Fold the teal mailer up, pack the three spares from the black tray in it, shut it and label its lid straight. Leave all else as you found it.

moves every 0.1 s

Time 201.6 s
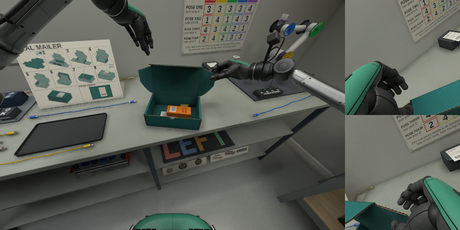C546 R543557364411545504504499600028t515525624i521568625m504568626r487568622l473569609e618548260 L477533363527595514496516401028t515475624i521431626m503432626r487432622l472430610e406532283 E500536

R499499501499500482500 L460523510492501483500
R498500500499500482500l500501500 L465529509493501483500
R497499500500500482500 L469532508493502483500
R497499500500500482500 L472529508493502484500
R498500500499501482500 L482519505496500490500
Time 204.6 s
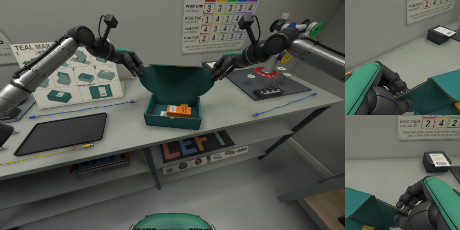C546 R543558363443582505510501599005t515536624i521559625m504553625r487552622l472555609e615537266 L467559371557582493489499401003t516464624i521445625m504447626r487447622l472446610e401548278 E500536

Rt500499500i500496500 Lt499496500i500505500m500499499
Ri500496501m500500499 Lt500495499i499502499m500503499r500504500l500503500
Ri500496500m500500499 Lt502484494i499508496m500507498r500504500l500504500
Ri500495500 Lt503473487i499514493m501510496r501505498
Rt501513496i500495497m500496499 Lt504470484i499515492r501506497
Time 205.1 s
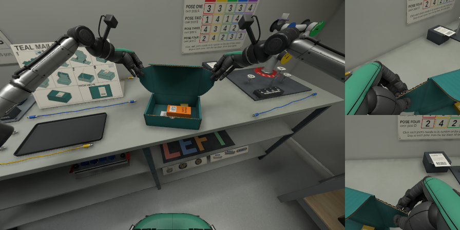C546 R543558363443582505511501599003t515535624i521553626m504553625r487551622l472553609e615537266 L467559371557582493489499401000t516461624i522448625m504448625r487451622l472450610e401548278 E500536

Rt503525490i499490494m501493497 Lt504470485i498516493m501510495
Rt504532485i499486492m501491496r500497500l500497500 Lt503471485r501503499
R500500498501501500500t504529486m501490495 L500499499500499500500m500511495
R499500495501507500500 L500499495500493500500i499517492
R498500491501514500500t503527487i499484493m500489494 L500500491501486500500
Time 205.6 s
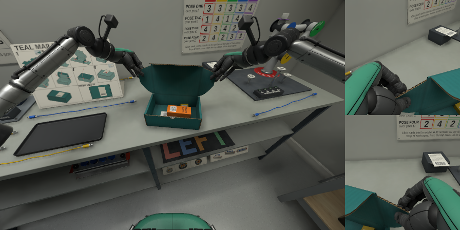C546 R543558362443582508514500599000t516540623i521552624m505552625r487548622l472550609e616537265 L467559370557582495493499400000t516460624i519448625m504449625r487452621l472451610e400548277 E500536

R497500489502517500500 L500500488502482499500
R497500488502518500500 L500501488502482499500
R496500489502518500500 L501501489502482499500
R496500490502518500500 L502501489501482499500
R495501491501518501500i499485493m503488494r501496498 L503501489500482499500
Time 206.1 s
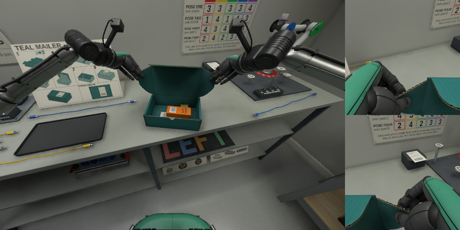C546 R542558358449581528544497590000t515540623i521551625m502552625r487549622l472550609e617537264 L467559366555581517525503403000t516461624i517449625m503449625r487452622l472451610e393548271 E500536

R493501491501518501500 L504502490500482499500
R492501492501518501500 L504502491500482499500
R491501492500518501500i498486493r501494497e488497515 L505502491500482498500t502471485
R490501493500518501500 L507502491500482498500
R489500493500518501500 L509502491500482499500
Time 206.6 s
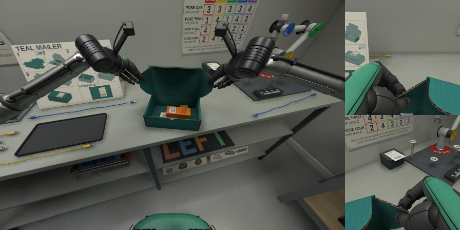C546 R539559354460580545571496571000t515540623i519551624m508552625r486549622l472550609e612537270 L469560362548580535554504416000t515460624i517448625m503449625r488452621l472451610e395550273 E500536

R488501493500518501500 L510502491499482499500
R487501494500517501500t503521491i501489495m498490495r501497499 L510502492499484499500t501478490i503514494m501507496r500501499e516499515
R487501494t501507498i501496499m499497499r500499500 L510502492499490499500t500492498i501505499m500502499r500499500
R488501493499504500500t500499500i500501500m500501500r500502500l500501500 L509502491t500501500i499500500m500499500l500499500
R489501492t500499500m501502500r499504501l500502500 L510503490t499501500i498500499m500498500r500498501l500498500
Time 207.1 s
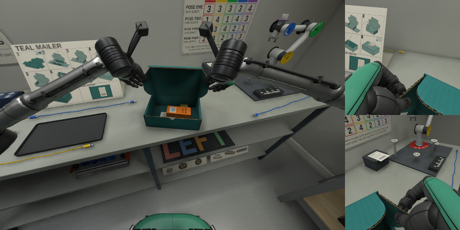C546 R535559351470579553585497553000t515539624i519554625m507553626r487547621l472550609e604538278 L472560357540579546572503431000t516462624i517446626m503449625r488452621l472450610e401550278 E500536

R489502492t500498499i499501499r500504500l500503500 L510503490t499502499i499500499m500498500r500497500l500497500
R488502492i499501499m501502499r500504500l500503500 L510502490t499502499i499500499m500497500r500497500l500497500
R488501493t500494500i499505500m501506500r500507500l500505500 L509502491t500506500i500497499m500493500r500492500l500493500
R485501495t500488501i501513500m500510500r500512500l500516500e491497507 L513502492t500511501i500490499m500487501r500484501l500485500
R483501498i501514500m499509500r500516500l500515500 L516501494t500510501i503487499m500491500r500487500
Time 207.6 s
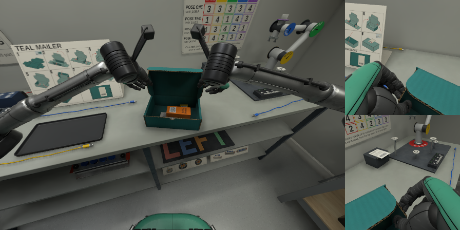C546 R529560347470579553585497552015t515531624i519561625m507562626r487557622l472559609e601538281 L477561353541579546572503430015t515468624i516437625m503440625r488442621l472441610e402551279 E500536

R487500500i502512499m498506499r501512500 L512501497i506490499m500492500r500491500l500493500
Rt500498500i502507499l500505500 Lm501496499r500495500l500494500
Ri503503500 Li504501499m501497500r500496500
Ri502499500m499501500 Li503504500
Ri501497500 Li502505500
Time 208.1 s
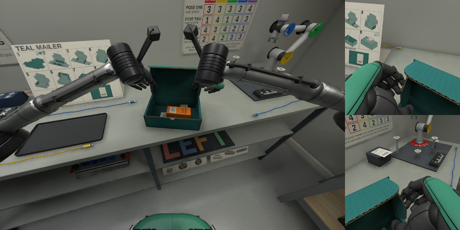C546 R526560347470579553585497552032t515525624i522576625m505568625r487569622l472571609e599538283 L480561352540579545572503430031t515475624i522425625m504432625r488431621l472430610e404551280 E500536

Ri500495500m499500500 Li501507500
Ri500493500 Li500508500
R500500500500499500500i500493500 Li500508500
R509500501500494500500i500493500 L493499503500506500500i500508500
R522500504500486499500i500494500 L481499508500514501500i499508499
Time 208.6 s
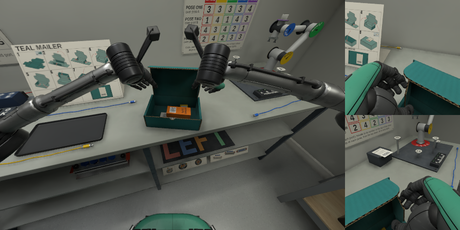C546 R527560347469579552583497555029t515525624i522570625m504568625r487569622l472571609e601538281 L479561353542579544570503429029t515475624i523431626m504432625r488431621l472429610e403551279 E500536

R529499509499482499500i500495500 L475498515500518501500
R527496515500480499500t500498500i499499500m500503500r500502500l500503500 L477495521500520501500t500501500i499502499m500499500r500499500l501499500
R526486512500480499500t500494500i499505501m500506500r500506500l500506500 L477485518500520501500t500506500i499493500m500494500r500494500l501494500
R527474502500481499500i499508500 L475474508501519501500i499491501
R521471496501481498500 L479471500502519502500i499492501
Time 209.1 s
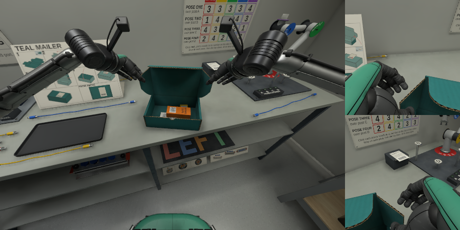C546 R541555351455580539560496580037t515520624i521571626m504573625r487574622l472576609e616536265 L467556359552581528542504409036t515479624i522430625m504427625r488426621l473425610e392548269 E500536

R512479496502481496500t500500501i500502500m500500501r500500499l501500500 L487478499503519503500t499500500i499497500m500500499r500501500l500500499e490488491
R505489501502481495500t500495500i500506500m500505500r500505500l500505500e508494487 L495488503503518504500t500505500i500494500m500495500r500496500l500495500
R502494505502482495500t500492500i500508500m500508500r500508500l501506500 L499495506504518505500t500508500i500492500m500492500r500492500l500493500
R500497507502482494500t500493500l500506500 L503497506504518506500i500493500
R498498507503482494500l500504500 L504498505504518506500l500496500
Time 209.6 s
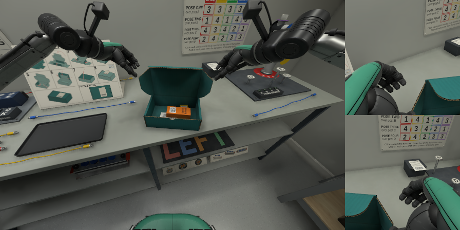C546 R544549352451584525530489595053t515513624i521581625m504581625r487582621l473582609e620534259 L464550360553584514509511401052t515487624i521420625m504419625r488419621l473418609e390545268 E500536

R497499506503482494500 L504498505505518505500
R497499506503482494500 L504499506505518505500
R496500507503482493500 L505500506505518506500
R496500507503482493500 L505499506505518506500
R496500507503482494500 L505500506504518506500
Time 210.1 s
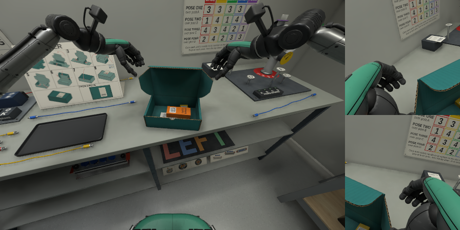C546 R542548355455588514496482598055t515512624i521581625m504582625r487582621l472585609e619535262 L466550363547588505475519405055t515488624i521418625m504418625r488418621l473415610e394545272 E500536

R496500507503482494500 L505500506504518506500
R496500507504482494500 L506500506505518506500
R496500507504482493500 L506500506505517506500
R496500506503482493500 L505499506505517506500
R495499506503482493500 L505499506505518506500
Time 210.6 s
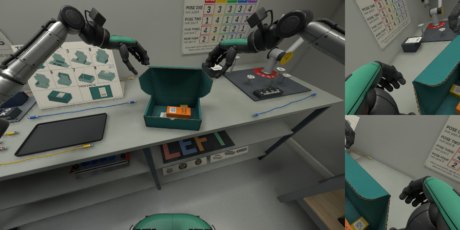C546 R540549358462592506463479590055t515512624i521581625m504582625r487582621l472585609e614536268 L469550366538593498444521420055t515488624i521418625m504418625r488418621l473415610e402545280 E500536

R495499506503482494500e488498515 L505500506504518506500
R496500507503482494500e487497515 L506500506504518506500
R496500507503482494500 L506500505505518506500
R496499506503482493500 L506499505505518506500
R495500506503482493500 L506500505504517506500
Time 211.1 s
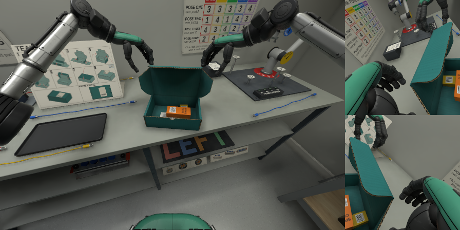C546 R538549362472596500433481572055t515512624i521581625m504582625r487582621l472585609e607535276 L471550369527596495419519444055t515488624i521418625m504418625r488418621l473415610e413541287 E500536

R495500506504482493500 L506499505505517506500
R495500506503482494500 L505499505505518506500
R496499506503482494500 L505500505504518506500
R497499504502487495500 L504500504503513504500
hold
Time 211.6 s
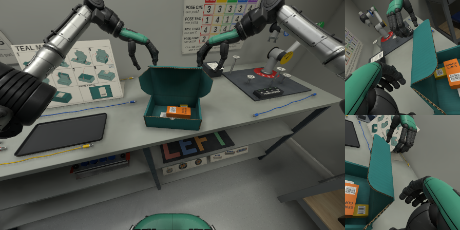C546 R536549365483599498413486547055t515512624i521581625m504582625r487582621l472585609e597533284 L474550371516599495405514472055t515488624i521418625m504418625r488418621l473415610e427533293 E500536

L500499500
hold
hold
R500500500
hold
R500500501
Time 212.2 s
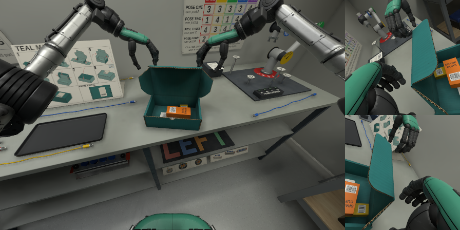C546 R536549365484599498413486547055t515512624i521581625m504582625r487582621l472585609e597533284 L474550371516599496405514473055t515488624i521418625m504418625r488418621l473415610e427532293 E500536

hold
R500500500
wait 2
R495508494501504501500 L501509492500493499500
R490517488501509502500 L502517484499486498500e457530484
R488518485499513503500 L503518479497482496500
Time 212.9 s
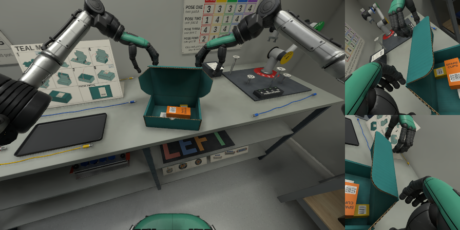C546 R534553363482598500416485552055t515512624i521581625m504582625r487582621l472585609e600535281 L474554369517599497408515464055t515488624i521418625m504418625r488418621l473415610e419538290 E500536

R488510487498515505500e519505484 L507511480496482494500
R489505489498516507500e517501485 L510506483496482492500
R489503489498516508500 L512504484496484490500
R487504487500513510500 L512506480499490486500
R485505484502509513500 L511509476504496484500
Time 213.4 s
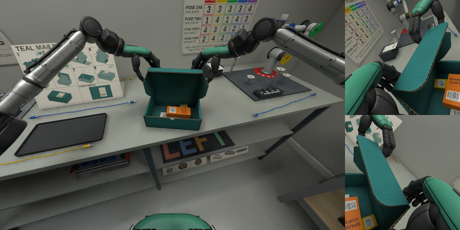C546 R528556357471596504435477573057t514510624i521582625m504582625r487582621l472585609e609538274 L479557360533594499425525438056t514489624i521418625m504418625r488418621l473415610e404549280 E500536

R486508481506503514500t502503500 L507512474508502484500
R489510479510497512500 L504513474510507485500t502498500
R493513478511493511500t503504500 L500516477510510485500
R496514479511491511500t503504500 L498519479509512486500
R498516481511490511500t503505500 L495521483508513487500t502497500
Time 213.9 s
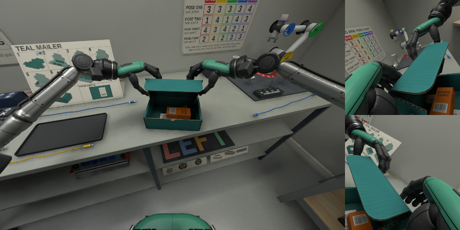C546 R523561347450585515439453564057t514510624i521582625m504582625r487582621l472585609e617545263 L482564348557582508430553453056t514489624i521417625m504418625r488418621l473415610e395563267 E500536

R500517483510489511500 L494522485507515487500
R502518485509488510500t503505500 L493522488506516488500
R504519488508487510500 L492522490505517490500i501504500
R505519490507485509500 L494515494503513493500
R505518492505485508500 Li501506500
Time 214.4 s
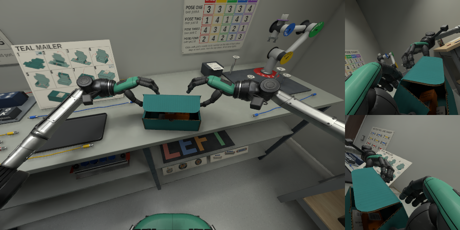C546 R523570339433573515438434542054t516513624i521582625m504582625r487582621l472585609e618558255 L479573341572569498433570476056t516488624i521415625m504418625r488418621l473415610e400574263 E500536

R503514500501492502500 L500502500
R501510511496501495500 L500501500t500498501i500506500
R500508518493506490500e499484515
R500508519492508489500t499500500 Lt499497500i499504500e498497500
R502507515496509493500 Lt499497500
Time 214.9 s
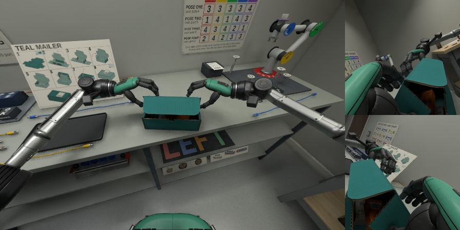C546 R524576344439579510433442546053t517514624i521582625m504582625r487582621l472585609e616557260 L479573341573569497433570477055t516489625i522418625m504418625r488418621l473415610e400574263 E500536

R503505510501510499500t499499500 L499499500
R504507503506510505500 L491489497500498501500
R503505500509509509500t499499500 L481475493500496502500t498497500
R503505498507506507500 L483472490499491504500i500503500
Rt497496501 L492480489498487506500t500500499i500501500
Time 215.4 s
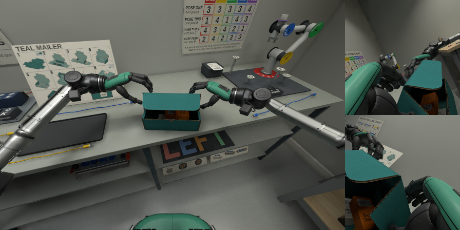C546 R526577347436573525445434551051t517516624i521583625m504582625r487582621l472585609e618559255 L473566339570571502432568472051t514486625i521422625m504418625r488418621l473415610e394570260 E500536

R499504500501500501500t497494501 L501488490497484507500i500497500
Rt497493501 L506491491498483507500t501502500
Rt497492500 L508492491498483507500
Rt496491500i501498500 L508493491498484507500
Rt496490500 L507493492498484506500
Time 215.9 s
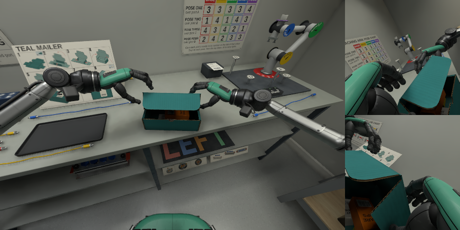C546 R526577347436572526446433551051t517517624i521583625m504582625r487582621l472585609e618560254 L475561335557580518435557450054t515488625i521419625m504418625r488418621l473415610e383559251 E500536

Rt496489500i501497500 L508493492498484506500
Rt495488500 L509493491497483507500
Rt495488500 L510494492497483507500
Rt495487500i500498500 L511495493498483507500
Rt495486499 L512495494498483507500e509502518
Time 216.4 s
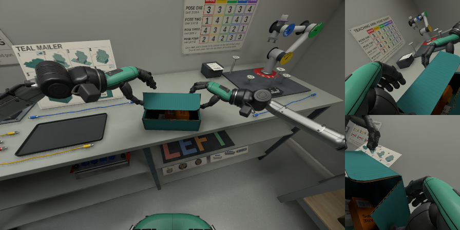C546 R526577347436572526446433551051t516516624i521582625m504582625r487582621l472585609e618560254 L479559331540587529447548430054t515488625i521419625m504418625r488418621l473415610e381552252 E500536

Rt494486499 L515496495497483507500e515505527
Rt494485499i500498500 L517496496497483506500
L524499498498482506500
Rt494485500i500498500 L532502500498482506500
Rt494484499 L539505502497482505500
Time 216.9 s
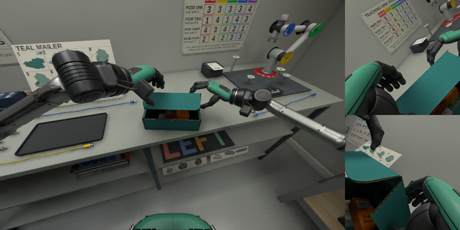C546 R526577347436572526446433551052t515514624i521581625m504582625r487582621l472585609e618560254 L489557329520592535467540414054t515488625i521419625m504418625r488418621l473415610e395556270 E500536

L543506503497482505500
Rt494484499i500499500 L545507503497482505500
Rt498492501i500498500m500499500r500497500l500497500 L545507503497483505500e567493535
Rt499501501i500496500m500498500r500494500l500493500 L532505502498488504500
Rt500503500r500494500 L514502501
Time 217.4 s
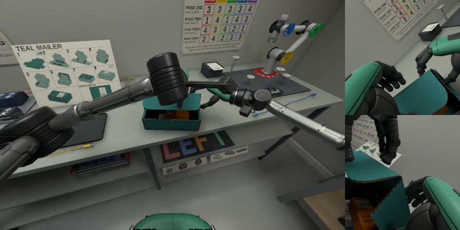C546 R526577347436572526446433551050t516516625i521581625m504581625r487579621l472581609e618560254 L509560330503594534491534406054t515488625i521419625m504418625r488418621l473415610e425556290 E500536

Rt498502500i500494500m500497500r500495500l500496500
Ri500492500m500497500r500496500l500497500
Rt498499500i500493500
Rt498498500i500495500
Rt499497500
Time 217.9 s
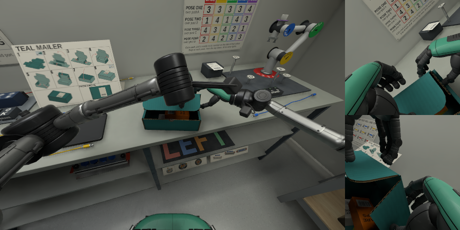C546 R526577347435572526446433551047t516518624i521581626m504577625r487573621l472576609e618560254 L509561330503594534492534406054t515488625i521419625m504418625r488418621l473415610e426556290 E500536

R499504500500498500500i500496500m500501500
R499505500501496501500t498496500
R499505499501494501500 L500504501500499500500
R499506499501493501500t498496500 L500513504500496500500
R498505499501494501500i500496499 L499520506500495500500
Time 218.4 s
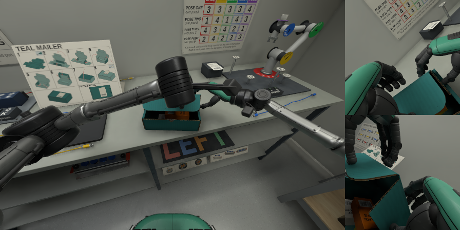C546 R526578347433570523444431547047t516518624i521581626m504578625r487573621l472576609e616563255 L509563331502594534494534406055t515488625i521419625m504418625r488418621l473415610e427557290 E500536

R499505499501496501500 L499523508
L499522510500498500500
L500522512
R498504500t499496501i500496500m500498500r500499500l500498500 L500521511
Rt499492501i500503501m500503500r500509500l500508500 L500522505e494506496
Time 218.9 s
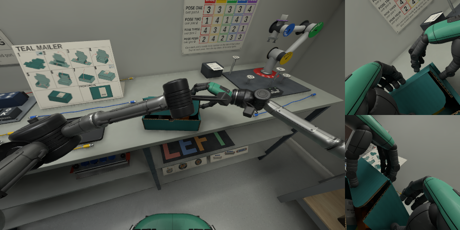C546 R526578346432570521443431544043t515520624i521577625m504578625r487573621l472575609e615564255 L509573335500594534498534406056t515489625i521418625m504418625r488418621l473415610e426561288 E500536

Rt499490501i500505501m500504500l500509500 L500519499
Rt499488501 L499511498t500499499r500501500
Rt499487501 L500506500t500494499i500502500r500505500l500505500
Rt500486500 Lt500490500i500504500m500503500l500506500
Rt500485500 Lt500490500
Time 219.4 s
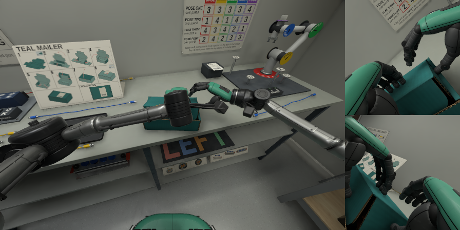C546 R526578346432570521443431544049t515518624i521582626m504582625r487582621l472584609e615564256 L509578335501594535497535406058t515490624i521418625m504417625r488421621l473420610e425562287 E500536

Rt500484500
Rt500483500 Lt500494500
Rt500482500
R505501501t500498501i500497499m500495500r500496500l500497500 Lt500496500i500502500m500501500
R520489502500502500500t500500501i500491500r500495500l500491500 Lt500498500i500501500
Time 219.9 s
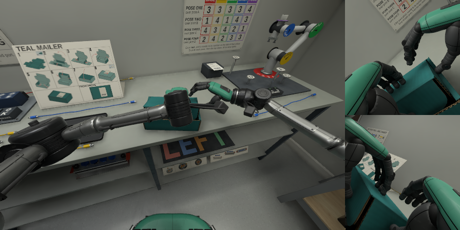C546 R528577346432570521443431544048t516516624i521580625m504579625r487580621l472582610e616564255 L509578335501594535497535406055t515489625i521419625m504418625r488422621l473421610e425562287 E500536

R534480506500506499500t499501500i500495500m500495500r500495500l500496500 L500503500t500498500
R537483513501511498500t499504500i500495500m500495500r500495500l500497500 L500504496497500500500t500499500i500500501m500500501r500499500
R533493518501516497500t500504500i500497500m500495500r500495500l500497500 L500506493495500500500t500499500i500499500m500499500l500499500
R530500521501518497500t500504500i500497500 L500507491494500500500t500501500i500499500m500499500r500498500l500498500
R530501522501518497500t500505499i500496499e509483494 L500507491493500500500i500499500r500498500l500498500
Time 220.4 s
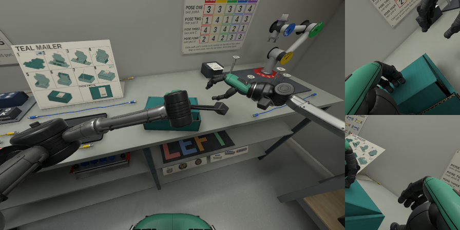C546 R545572355442572538453432556036t515521625i521572626m504572625r488573621l472575610e621557249 L509580332500596529498529404060t515490625i521416626m504414625r488420621l473420610e425563286 E500536

R530502522501518496500t500502500i500499500e508481496 L500507491492500500500t500503500i500499500m500499500r500497500l500497500
R529501521501518496500 L500508492491501500500t500507500i500494500m500496500r500491500l500490499
R526500519501517497500t500499500 L500507495491501500500t500508500i500491500m500493500r500488500l500488498
R525501517501516497500 L500508497491500500500i500492500m500494500l500491498
R520502514501513497500 L501507499i500496500m501496500
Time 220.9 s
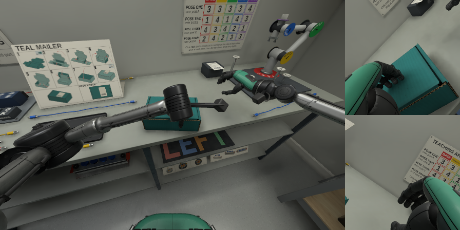C546 R560572366460574554467434567035t515522624i521572626m504572625r487573621l472575610e624547249 L509583328501599515497515401077t515498625i521406626m503406625r488408621l472406608e427565286 E500536

R514501510501509498500 L501506500497500500500i500501500
R510501508500506499500e500502501 L500505500
R510501507500507499500e499514497 L500505500
R511501507500507499500 L500504500m501500501
R511500509501507499500 L500505500m501501501
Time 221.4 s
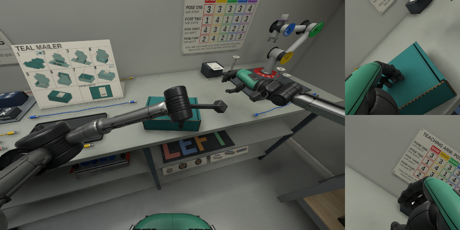C546 R565573370467574558474434570035t515522624i521572626m504572625r488573621l472575610e624547249 L509585328501599515497515401078t515499625i521407626m504404625r488407621l472406607e427566286 E500536

R516501514501511498500 L500505501
R523503519501515497500 L500503501m500502501
R529503523501518496500 L498487501m500503501
R530502524501519496500 L494468501e498485507
R529501523501519496500 L479463500499502499500m500503500
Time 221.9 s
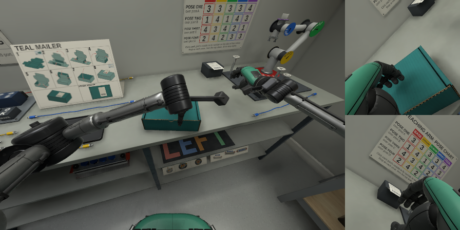C546 R579574380489575565491434574035t515522624i521572626m504572625r487573621l472575610e619558251 L507577328501599514497514401077t515499625i521407626m504406626r488407621l472406607e426563286 E500536

R527501521501518497500 L462474498500503499500
R517500514501513498500 L452484497500503498500
R506500505 L449489497499503498500
L449491498499504499500e451493471
L450491498500504499500e451490466
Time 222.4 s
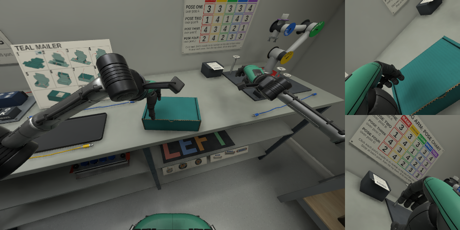C546 R586574385500574567500433574035t515522624i521572626m504572625r487573621l472575610e615564255 L483570327504599514491514401076t515499625i521407626m504408625r488407621l472406607e405560277 E500536

L450491497500503499500
L449492497499503498500
L449492498499504498500
L450491498500504498500
L450491498500503499500
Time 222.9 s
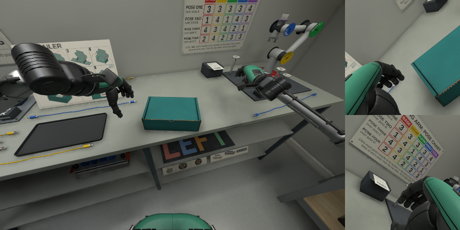C546 R586574385500574567500433574035t515522624i521572626m504572625r487573621l472575610e615564255 L457565326509599513485514402076t515499625i521407626m504408625r488407621l472406607e383552254 E500536

L449491498499503499500
L449491498499504498500
L451492498500503498500
L468494498500502499500
L487497499
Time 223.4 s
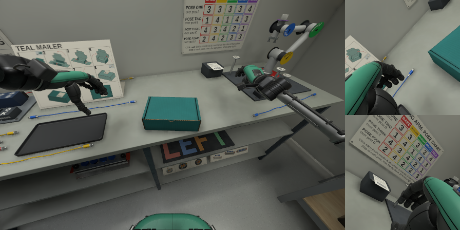C546 R586574385500574567500433574035t515522624i521572626m504572625r487573621l472575610e615564256 L435562325511599512480514403076t515499625i521407626m504408625r488407621l472406607e373533230 E500536

hold
L500500501
hold
R500499500 B503495505
B508484513
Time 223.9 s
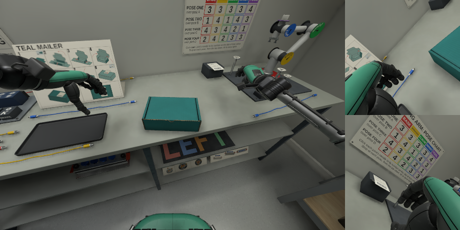C546 R586573385500574567500433574035t515522624i521572626m504572625r488573621l472575610e616564255 L435562325512599512480514403076t515499625i521407626m504408625r488407621l472406607e374532230 E500536

B515471523
B521460532
B526451539
B529446543
B530445545
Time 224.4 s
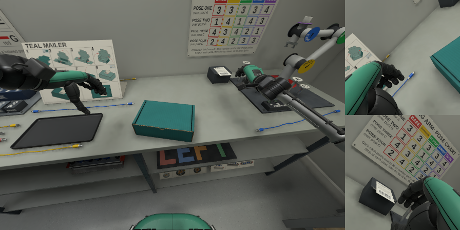C546 R586574385500574567500433574035t515522624i521572626m504572625r487573621l472575610e613564252 L435562325511599512480514403076t515499625i521407626m504408625r488407621l472406607e370532230 E500536

B530446545
B527450541
B522458534
B516469525
B510481515
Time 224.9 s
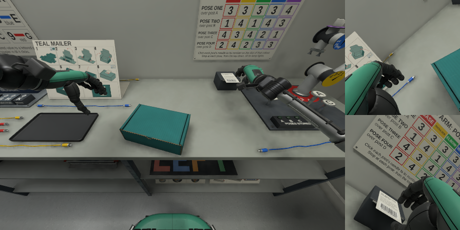C546 R585575385500575567501433575035t515522624i521572626m504572625r487573621l472575610e613564254 L435561325511599511480513403076t515499625i521407626m504408625r488407621l472406607e371532229 E500536

hold
hold
hold
hold
R502501500500500500500
